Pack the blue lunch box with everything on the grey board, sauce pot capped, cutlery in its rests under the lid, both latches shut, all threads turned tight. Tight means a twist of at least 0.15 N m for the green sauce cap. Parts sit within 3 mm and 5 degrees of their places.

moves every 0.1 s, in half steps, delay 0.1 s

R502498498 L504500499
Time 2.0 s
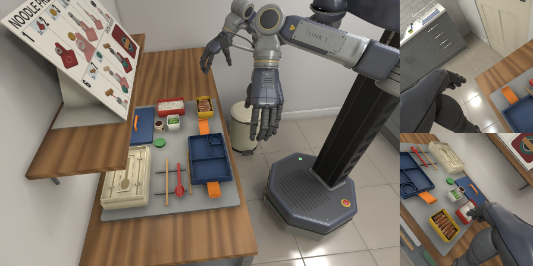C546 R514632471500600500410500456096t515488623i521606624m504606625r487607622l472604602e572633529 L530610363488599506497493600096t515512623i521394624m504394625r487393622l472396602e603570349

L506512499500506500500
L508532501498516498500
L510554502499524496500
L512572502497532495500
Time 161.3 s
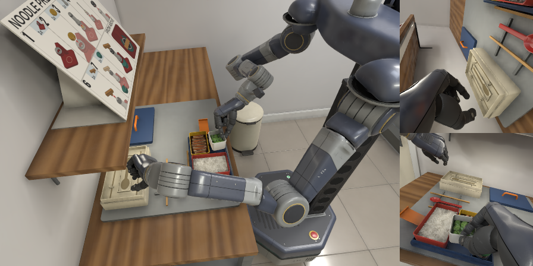C546 R515657395490588453401489499000t515540624i517552626m506545563r490543556l478542551e539646492 L446649342430571493509500400010t515471624i515435625m506457575r490460567l479461560e549644321

hold
Lr500500499
hold
R502500502
R501500504
Rt507524490i504478490
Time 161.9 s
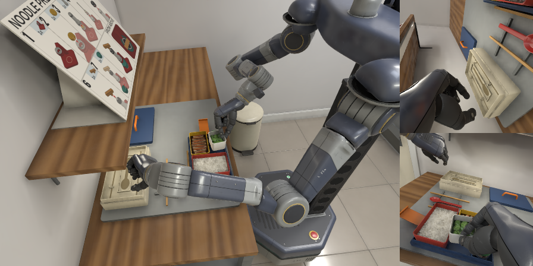C546 R515658396490588454401489499000t515540624i517552626m506545563r490543556l478542551e539646492 L446649342430571493509500400011t515471624i515435625m506457575r490460566l479461560e549644321

hold
hold
R502498500500508500500
R504498499498514498500
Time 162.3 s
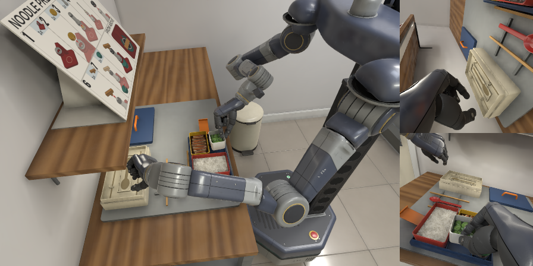C546 R515658396490588454401489500000t515541624i516552626m506545563r490543556l478542551e540646492 L446649342430571493509500400011t515471624i515435625m506457575r490460566l479461560e549644321

R504498499498516498500
R504498499500516498500
hold
R502498500
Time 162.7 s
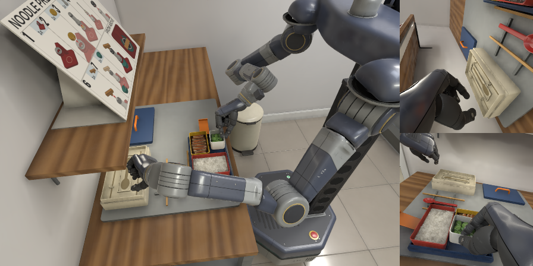C546 R515657395486588455401491511000t516541624i516552626m506545563r490543556l478542551e539649486 L446649342430571493509500400011t515471624i515435625m506457575r490460566l479461560e549644321

hold
hold
R502510502499494506500
R504524503500490510500
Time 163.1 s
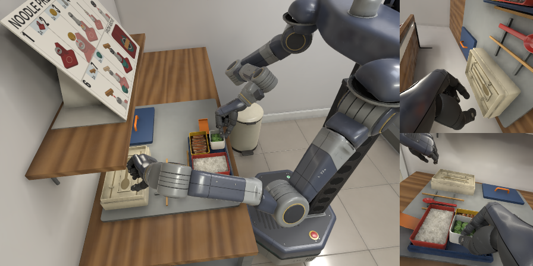C546 R515658395486588455401490511000t516541624i516552626m506545563r490543556l478542551e538649485 L446649342430571493509500400011t515471624i515435625m506457575r490460566l479461560e549644321

R504536503499490508500e519496535
R504542503499494504500e517496531
R502536502
R502528500
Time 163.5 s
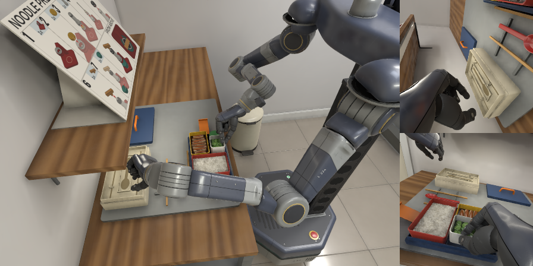C546 R515666396485587454401485505000t516541624i516552626m506545563r490543556l478542551e542648492 L446649342430571493509500400011t515471624i515435625m506457575r490460566l479461560e549645321

R502522500
R504520501
hold
R502502500
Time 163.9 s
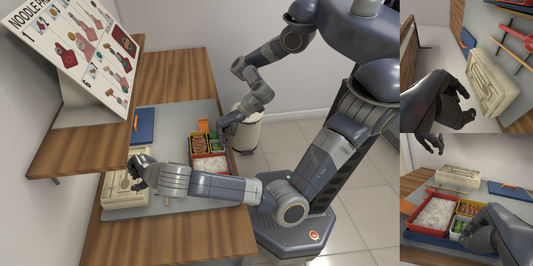C546 R516671396484587454401485505000t516541624i516552626m506545563r490543556l478542551e545649494 L446649342430571493509500400011t515471624i515435625m506457575r490460566l479461560e549644321

hold
hold
Rt503512496i502488496 L486514500
R502500500t500499500i500499500 L466532497
R500498500t500498500i500501500 L450548496
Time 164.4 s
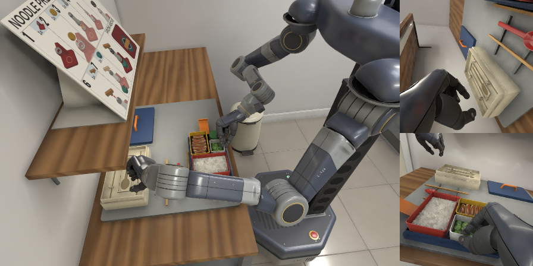C546 R516671396484587454401485505000t516540624i516553626m506545563r490543556l478542551e545649494 L444651342430571493509500400011t515471624i515435625m506457575r490460566l479461560e548644321

Rt500497500i500502500 L444554495500498502500
R502498500t501497500i500504500 L454546495
R504492501t501493500i499511500m500499503r500499502l500499501 L468532497
R504472501i498515500m500500506r500497503l500500503 L484516499
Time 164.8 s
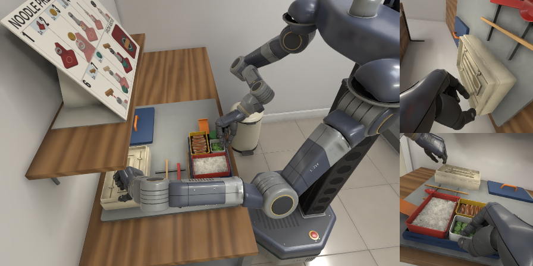C546 R515670396485587454401485505000t515536625i517553626m506545563r490543556l478542551e545649494 L432662341430571493510500400011t515471624i515435625m506457575r490460566l479461560e543640325

R496452501502496500500t499499500i499505499m500498507r500498506l500499504e477488490
R472446500512484500500t499496500i499506499m500500506r500499504l501497504e456464495
R448452498522472500500i500502500m500500505r500500503l501498505e441440501
R432472495526464500500i500502500m500500502r500501504e442428509
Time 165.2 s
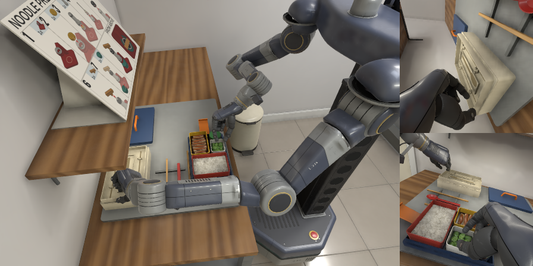C546 R511661396488590458401486496007t515531625i515563626m506543571r490541561l478540555e540646493 L431663341430571493510500400011t515471624i515435625m506457575r490460566l479461560e541639326

R426490494528460502500m500500502l500500503e451426513
R426498494529458507500m500500502r500500502e458428508
R426502496529458509500r500499502e464432500
R426504496529460511500e465436492
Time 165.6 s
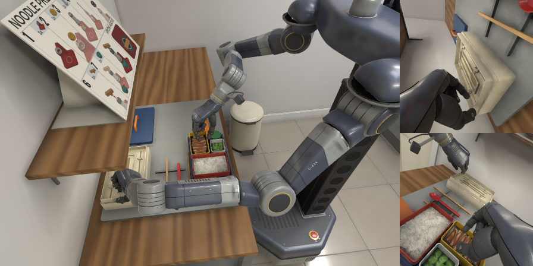C546 R495659395496597477408487463011t515529625i515565626m507543574r490541565l478539559e528630494 L431663341430571493510500401011t515471624i515435625m506457575r490460566l479461560e541639325

R426504496528460513500
R428504497528458515500
R428504497527458519500
R428504497525460520500e479462476
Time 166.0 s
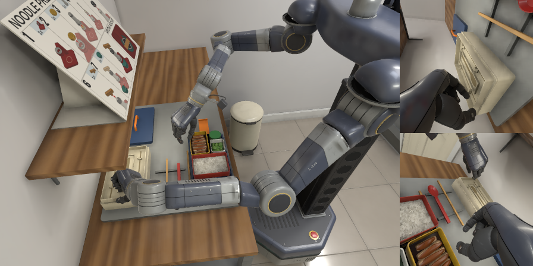C546 R478660395490599497425491434011t515528625i515565626m507543574r490540566l478539559e521617491 L431663341430571493510500401011t515471624i515435625m506457575r490460566l479461560e541639325

R428504497523460522500e482466475
R427504499522460526500e486476475
R429504499520460527500e488484476
R429504499518460527500
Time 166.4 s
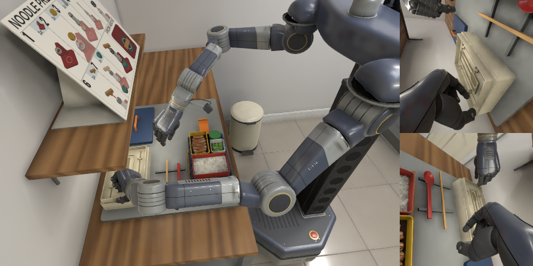C546 R460661394472596509450494414011t515528625i515565626m507543574r490540566l478539559e517609486 L431663341430571493510500401011t515471624i515435625m506457575r490460566l479461560e541639325

R427506501516460529500
R427506501513460532500
R429506501511460532500
R431506503509460532500
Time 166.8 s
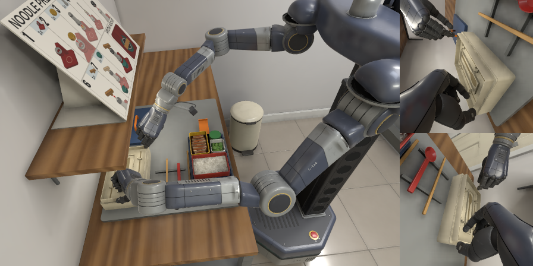C546 R443662394449586508479496402011t515528625i515565626m507543574r490540566l478539559e515609481 L431663341430571493510500401011t515471624i515435625m506457575r490460566l479461560e541639325

R433504503507462532500
R445506503504468527500
R457504501502474523500
R475502502502486514500
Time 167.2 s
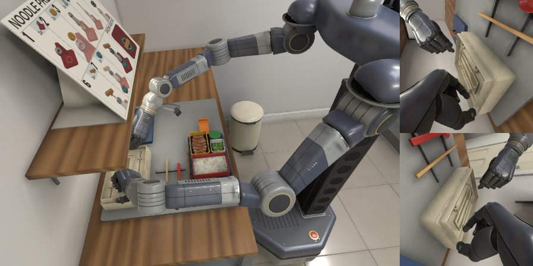C546 R428663394433574496505499400011t515528625i515565626m507543574r490540566l478539559e515617475 L431663341430571493510500401011t515471624i515435625m506457575r490460566l479461560e541639325

R494500501501494506500e500502490
hold
hold
hold
